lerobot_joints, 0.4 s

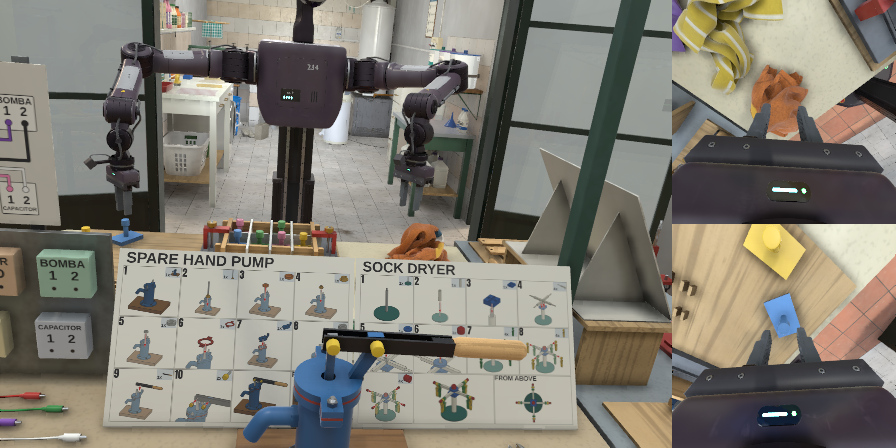R joints 98 79 -122 87 -66 3 -32, 411 -507 115, 0 0 -100, -76 -65 0, 36. L joints 103 58 -114 97 -76 5 -102, 485 322 195, 0 0 -100, -77 -64 0, 38. Torso joints 835. Base. Camera 1979 -73 664, -93 11 -34, 9 99 8
{"right_j1.pos": 98.3, "right_j2.pos": 78.6, "right_j3.pos": -122.4, "right_j4.pos": 87.1, "right_j5.pos": -65.8, "right_j6.pos": 2.7, "right_j7.pos": -32.0, "right_grip.pos": 33, "left_j1.pos": 102.8, "left_j2.pos": 57.8, "left_j3.pos": -114.0, "left_j4.pos": 97.1, "left_j5.pos": -76.0, "left_j6.pos": 5.0, "left_j7.pos": -102.0, "left_grip.pos": 35, "t1.pos": 835.0, "forward.pos": 0.0, "left.pos": 0.0, "turn_left.pos": 0.0}

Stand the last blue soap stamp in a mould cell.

{"right_j1.pos": 98.2, "right_j2.pos": 78.5, "right_j3.pos": -122.3, "right_j4.pos": 87.3, "right_j5.pos": -65.8, "right_j6.pos": 2.6, "right_j7.pos": -31.7, "right_grip.pos": 33, "left_j1.pos": 102.8, "left_j2.pos": 57.8, "left_j3.pos": -114.0, "left_j4.pos": 97.1, "left_j5.pos": -76.0, "left_j6.pos": 4.9, "left_j7.pos": -102.0, "left_grip.pos": 35, "t1.pos": 835.0, "forward.pos": 0.1, "left.pos": -0.1, "turn_left.pos": 0.0}
